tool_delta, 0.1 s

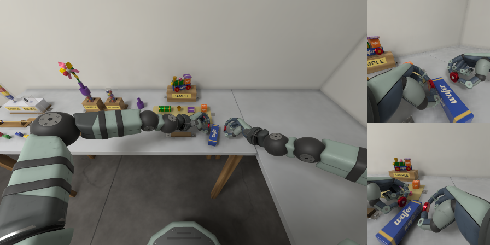R 174 440 374, -73 63 26, 25 -11 96, 13, tips 13 21 91, 15 56 92, 5 37 54, -8 36 48. L 111 441 387, 76 63 -13, -26 10 -96, 13, tips 14 -22 90, 15 -57 92, 6 -38 54, -8 -35 48. Base. Head 0 47. Camera 473, 0 73 68, 100 0 0

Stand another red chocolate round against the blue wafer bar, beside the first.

R501501509499500501487t499502499i500495498m500500500r500500500 L497498506499500501487t500497498i501504498m500500500r500500500
